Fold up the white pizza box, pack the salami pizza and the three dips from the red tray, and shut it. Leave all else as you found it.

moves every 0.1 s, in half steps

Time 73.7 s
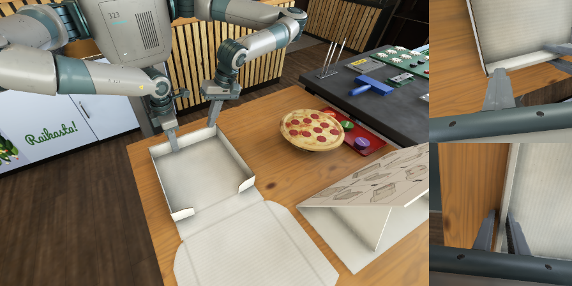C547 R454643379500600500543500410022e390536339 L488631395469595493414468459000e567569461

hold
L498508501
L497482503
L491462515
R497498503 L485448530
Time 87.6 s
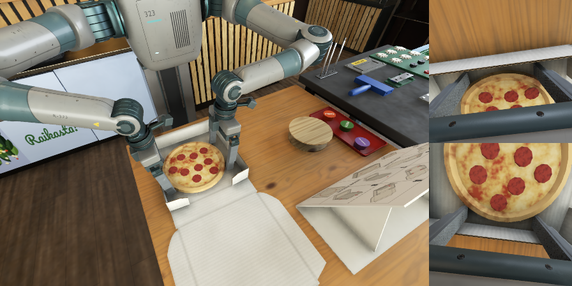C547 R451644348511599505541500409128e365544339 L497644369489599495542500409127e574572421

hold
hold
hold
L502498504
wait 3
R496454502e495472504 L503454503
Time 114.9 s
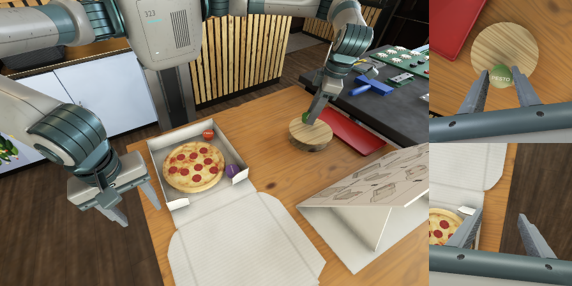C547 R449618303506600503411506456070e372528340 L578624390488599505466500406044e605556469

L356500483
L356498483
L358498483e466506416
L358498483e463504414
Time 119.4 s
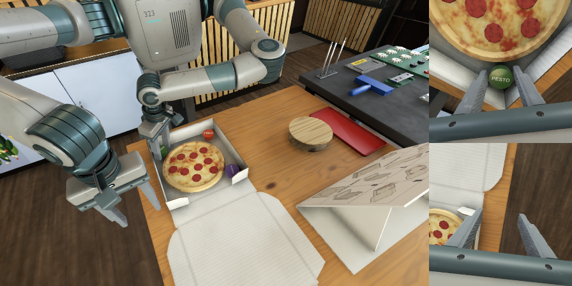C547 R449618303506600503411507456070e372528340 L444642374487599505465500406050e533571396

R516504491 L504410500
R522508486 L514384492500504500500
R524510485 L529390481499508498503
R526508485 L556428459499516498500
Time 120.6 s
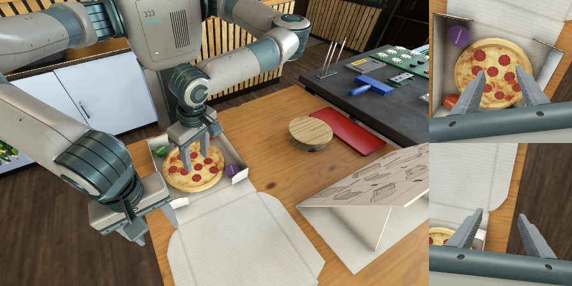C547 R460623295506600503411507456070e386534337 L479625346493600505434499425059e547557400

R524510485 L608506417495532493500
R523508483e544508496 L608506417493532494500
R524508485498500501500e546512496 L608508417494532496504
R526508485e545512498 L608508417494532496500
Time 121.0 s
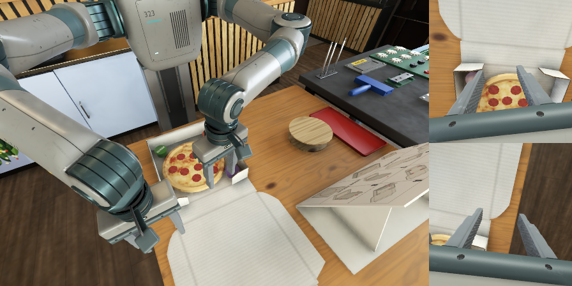C547 R464625291505600503411506456070e392535336 L499626330496600503420499440063e548556400

R524508485 L610508416493532494500
R523510483 L608506417493532494500
R522508484 L601506420493530494500
R516506491 L572504445496522495500
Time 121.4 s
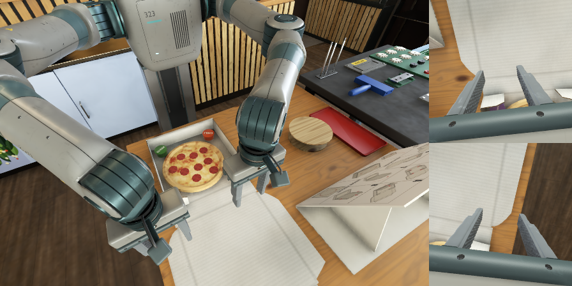C547 R468627289505600503411506455070e397537336 L515628317498600502411499454063e542556398

L538502473
hold
R502496504 L503496501
hold
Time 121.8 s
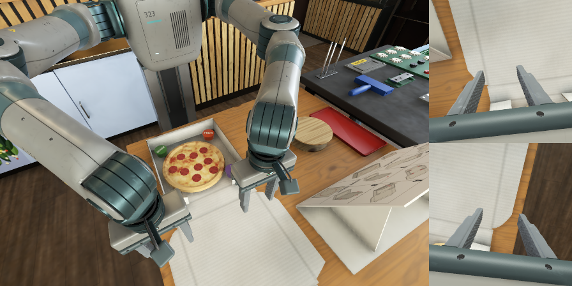C547 R469628288505600503411506455070e399538336 L520628313500600501409500459063e539556397

hold
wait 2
R502496504 L498498505
R504494505
hold
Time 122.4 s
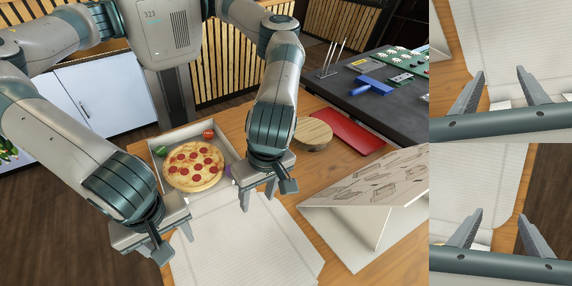C547 R469628288505600503411506455070e399538336 L520628313500600501409500459063e539556397

R502496504
hold
hold
R499532503 L500532504
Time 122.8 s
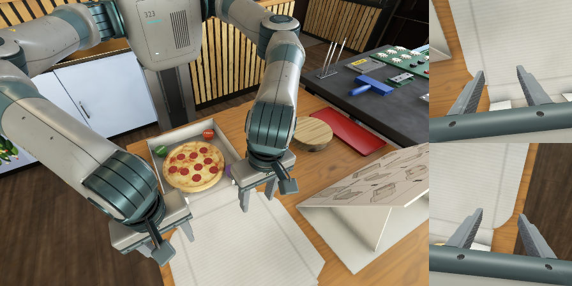C547 R469628288505600503411506455070e399538336 L520628313500600501409500459063e539556397

R500564504 L500564504
R500584504 L500582504
R499580503 L501576502
R499558503e517538499 L502558504
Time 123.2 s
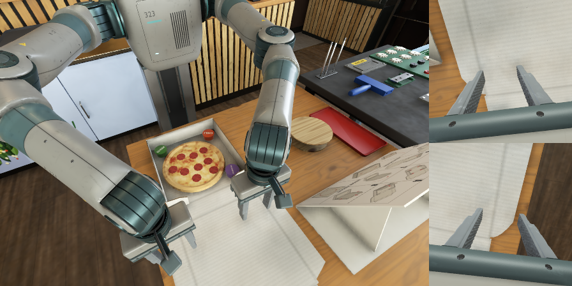C547 R469641288505600503411506455070e400545335 L520641313500600501409500459063e537562396

R499536503e517526499 L500542504
R502518504e513516501 L500532504
R502514504e513516501 L500528504
R509510507
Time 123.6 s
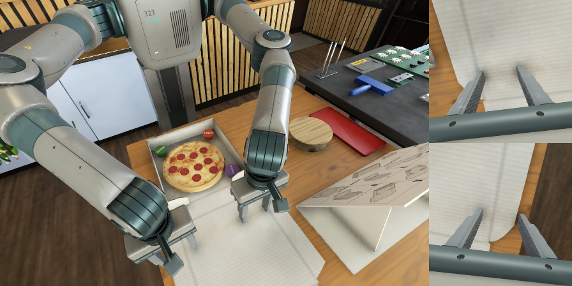C547 R469644288505600503411506455070e401548335 L520645313500600500409500459063e536565396

R519508509 L500524504
R526502511
R532502513497500499500
R529500512488502492500
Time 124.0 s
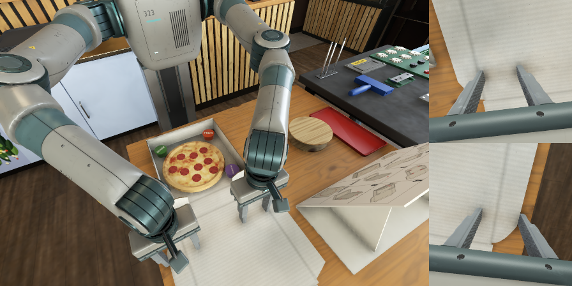C547 R470645289504600501410504456072e404548335 L520645313500600500409500459063e535565396

R526498511473500483500
R524494509466500476500e436464499
R523492512464500472500
R523490512471504469500
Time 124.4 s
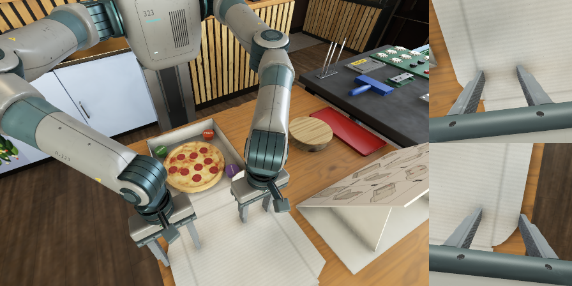C547 R471644289513597480410504457072e395542335 L520645313500600500409500458063e535566396

R521486513482506464500
R521482513496506465500
R518480512507502465500
R518476512512500471500
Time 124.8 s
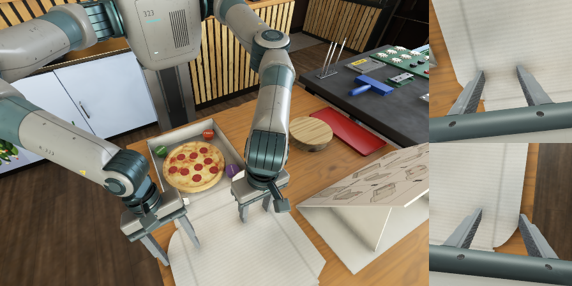C547 R471643288528593475410517460073e384542336 L520645313500600500409500458063e536565396

R518474512509498476500
R518470512
R519470514
R523468514507498495500
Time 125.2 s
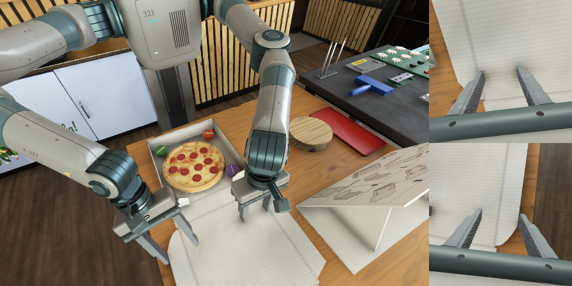C547 R471640289534591477411523460072e378542337 L520645313500600500409500458063e536565396

R526468515507498497493
R531470517511498500500e519492498
R536474519513496501488e533490497
R539482520517496504500e543500495
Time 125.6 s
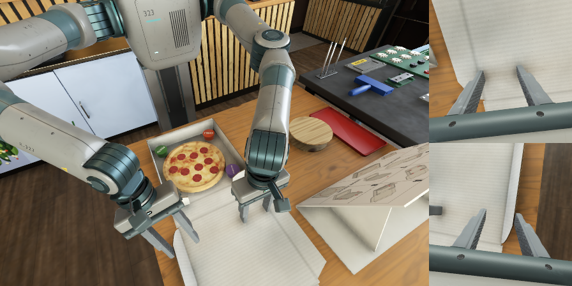C547 R474635290533592481411524460056e380540336 L520645313500600500409500459063e536565396

R542496521518494507489e556508493
R538504518517494510500
R536514517516494513494
R535524516513496510500
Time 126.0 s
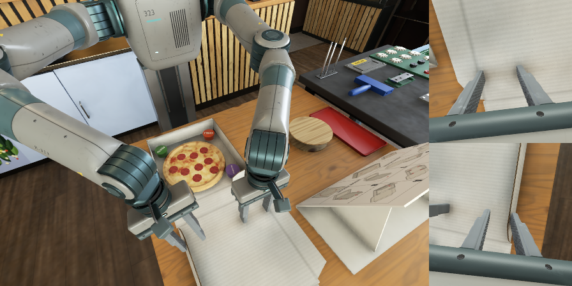C547 R479634293526596492411521460041e390540336 L520645313500600500409500459063e535565396

R533534516509498507500
R528544514
R520548511
R511544506
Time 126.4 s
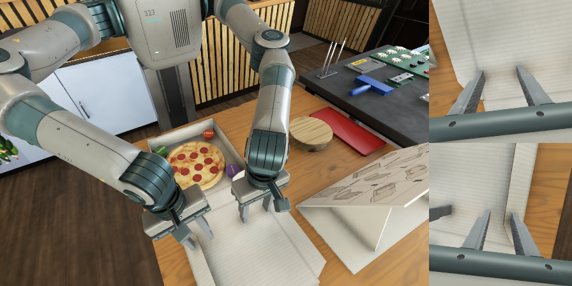C547 R484640295524597495411520460040e397544335 L520645313500600500409500459063e535565396

R504538505
hold
hold
R496514500
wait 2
R496512500
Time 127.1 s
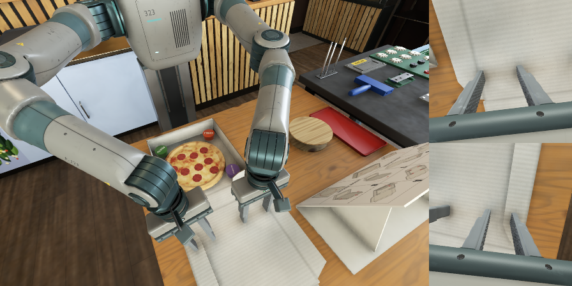C547 R485642295524597495411520460040e398546335 L520645313500600500409500459063e535565396

R495500498
R490486498
R482472494498500505500e498476501
R474464489496500511500
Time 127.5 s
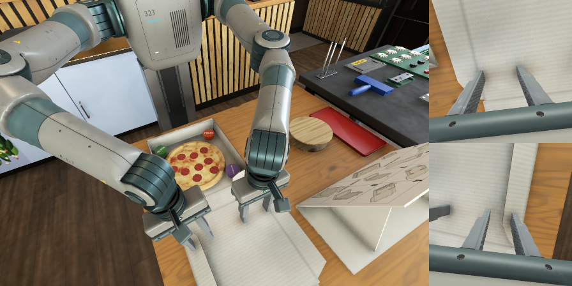C547 R483639294523597495410519460040e397545335 L520645313500600500409500459063e535565396

R468468486494500516500
R465480484492500521500 L495518504
R470508487488500529500 L495494504
R476532489486500534500 L500468504500502500504
